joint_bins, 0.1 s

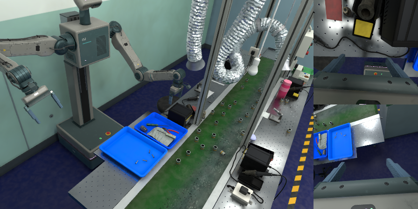R joints 2 102 92 113 -58 2, 562 -611 333, 53 18 -83, 1 -98 -20, 110. L joints 48 0 67 0 -115 0, 725 239 77, 0 0 -100, 0 -100 0, 110. Torso joints 668. Camera 1441 -999 1062, -46 66 -59, 77 63 9

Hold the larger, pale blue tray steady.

142 111 123 117 124 125 255 128 128 128 128 128 128 255 128
